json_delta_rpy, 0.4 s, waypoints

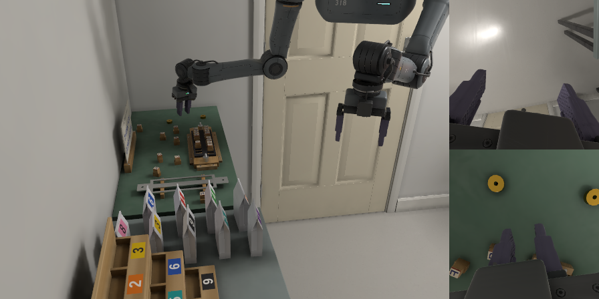R 62 -685 76, -15 -20 -97, -79 61 0, 28. L 565 29 291, 0 0 -100, 0 -100 0, 94. Base. Camera 1543 -15 773, -83 -27 -48, -30 95 -2

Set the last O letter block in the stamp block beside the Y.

{"right": {"position": {"x": 50.5, "y": -94.3, "z": -4.7}, "rotation": {"roll": -3.1, "pitch": 2.3, "yaw": 34.0}, "grip": 0.35}, "left": {"position": {"x": -0.1, "y": 0.2, "z": -0.1}}, "base": {"forward": 0.1, "left": 0.1, "turn_left": 0.0}}
